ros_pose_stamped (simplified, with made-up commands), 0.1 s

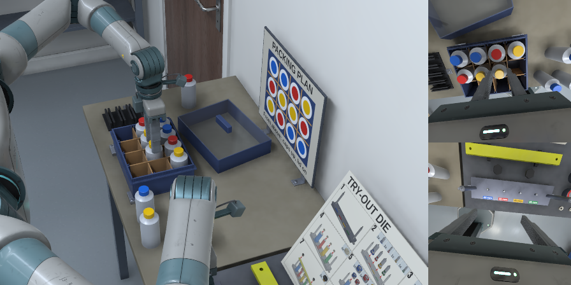R 417 -315 216, 0 0 -100, 0 -100 0, 128. L 470 276 114, 0 0 -100, 5 -100 0, 42. Base. Camera 210 -1056 1228, 24 73 -64, 95 -30 1
right_pose: {position: {x: 0.4170, y: -0.3148, z: 0.2157}, orientation: {x: -1.000, y: 0.000, z: 0.001, w: 0.000}}
right_gripper: {position: 0.1280}
left_pose: {position: {x: 0.4701, y: 0.2762, z: 0.1138}, orientation: {x: 1.000, y: 0.024, z: 0.002, w: 0.001}}
left_gripper: {position: 0.0418}
base: {forward: 0.0000, left: 0.0000, turn_left: 0.000}

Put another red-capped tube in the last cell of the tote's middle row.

right_pose: {position: {x: 0.4171, y: -0.3149, z: 0.2157}, orientation: {x: -1.000, y: 0.000, z: 0.001, w: 0.000}}
left_pose: {position: {x: 0.4806, y: 0.2930, z: 0.1430}, orientation: {x: 1.000, y: 0.024, z: 0.002, w: 0.000}}
base: {forward: 0.0000, left: 0.0001, turn_left: 0.000}
